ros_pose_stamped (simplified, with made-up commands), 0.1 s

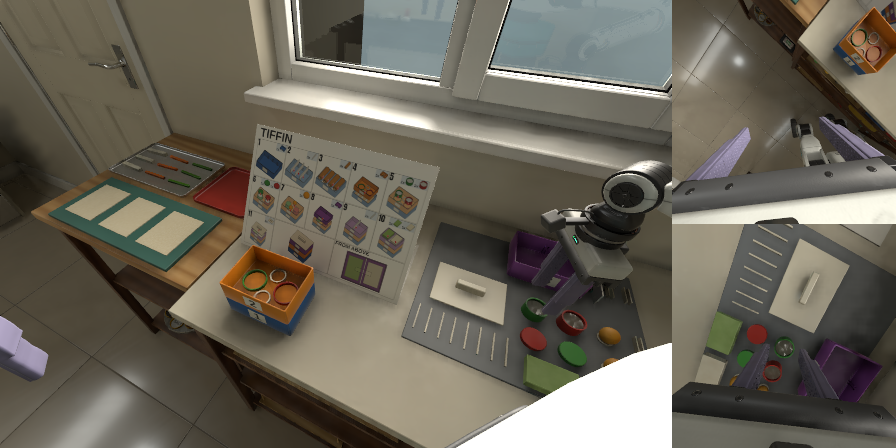R 276 -539 78, 0 0 -100, 83 -55 0, 54. L 362 251 295, 0 0 -100, 0 -100 0, 128. Base. Head -24 44. Camera 145 -34 582, 66 -29 -70, -41 -91 0
right_pose: {position: {x: 0.2758, y: -0.5390, z: 0.0775}, orientation: {x: -0.882, y: -0.472, z: 0.000, w: 0.002}}
right_gripper: {position: 0.0540}
left_pose: {position: {x: 0.3619, y: 0.2507, z: 0.2948}, orientation: {x: -1.000, y: 0.000, z: 0.000, w: 0.000}}
left_gripper: {position: 0.1280}
base: {forward: 0.0000, left: 0.0000, turn_left: 0.000}
head: {pan: -0.418, tilt: 0.769}

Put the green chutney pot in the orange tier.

right_pose: {position: {x: 0.2738, y: -0.5435, z: 0.0655}, orientation: {x: -0.882, y: -0.471, z: 0.001, w: -0.001}}
left_pose: {position: {x: 0.3623, y: 0.2512, z: 0.2946}, orientation: {x: -1.000, y: 0.000, z: 0.000, w: 0.000}}
base: {forward: 0.0001, left: 0.0000, turn_left: 0.000}
head: {pan: -0.416, tilt: 0.768}
